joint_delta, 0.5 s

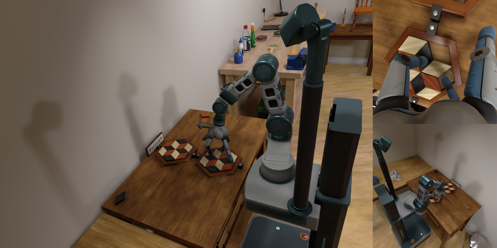R joints 80 -84 7 133 -11 33 130, 392 -86 47, 10 17 -98, -49 -85 -20, 56, tips 0 -37 158, 119 0 142, 0 38 158, -119 0 142. Torso joints 550. Base. Camera -120 911 968, 47 -70 -54, -87 -47 -16

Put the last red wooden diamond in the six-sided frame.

R514609500404493621437507t500496500i504500497m500503499r496500497 B500500500
